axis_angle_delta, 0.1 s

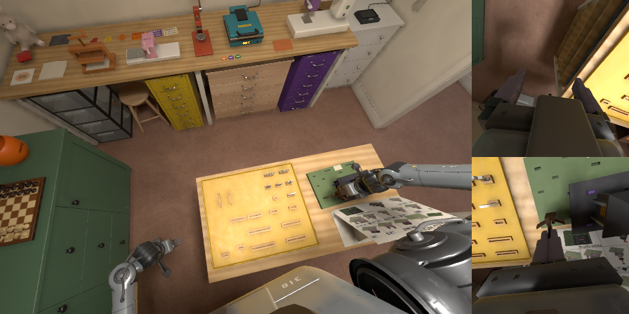R 144 -564 200, 0 0 -100, -13 -99 0, 5. L 241 300 158, 0 0 -100, 7 -100 0, 93. Base. Head -23 69. Camera 211 -22 1051, 33 -14 -93, -39 -92 0

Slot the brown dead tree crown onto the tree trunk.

right position: -0.1 0.0 -0.3; gripper: 0.0
base: 0.0 0.0 0.0
